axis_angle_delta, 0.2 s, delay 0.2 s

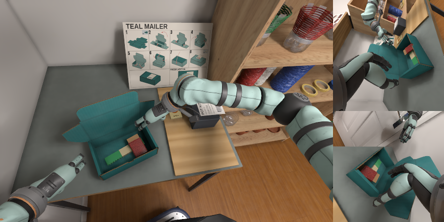R 494 -51 139, 23 2 -97, -1 100 1, 78, tips 13 -6 105, 18 85 105, 3 84 105. L 422 209 170, 48 -4 -88, -39 88 -26, 36, tips 12 -15 104, 18 -64 106, 3 -64 105. Base. Camera 230 78 654, 47 -32 -82, -43 -90 11

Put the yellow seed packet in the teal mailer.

right position: 1.9 -8.7 0.1; rotation: 0.02 0.01 -1.00 4.2; gripper: 7.8; thumb: 0.0 0.0 0.0; index: 0.0 0.0 0.0; middle: 0.0 0.0 0.0
left position: 0.0 0.0 0.0; rotation: 0.87 0.28 0.42 0.1; gripper: 3.6; thumb: 0.0 0.0 0.0; index: 0.0 0.0 0.0; middle: 0.0 0.0 0.1
base: 0.0 0.0 0.0
